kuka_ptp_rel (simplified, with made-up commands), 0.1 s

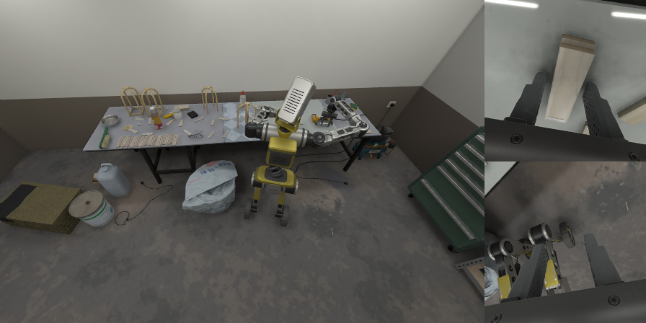R joints 115 68 -101 105 108 -105 49, 378 -329 253, -13 2 -99, -18 -98 0, 42. L joints 83 -7 -109 62 -103 68 85, 503 -75 17, 25 4 -97, -15 99 0, 43. Torso joints 252. Base. Camera -974 83 1220, 64 12 -76, 21 -98 2

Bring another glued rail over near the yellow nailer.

L: PTP_REL {A1 0.33, A2 0.14, A3 0.18, A4 0.36, A5 0.14, A6 0.26, A7 0.07}
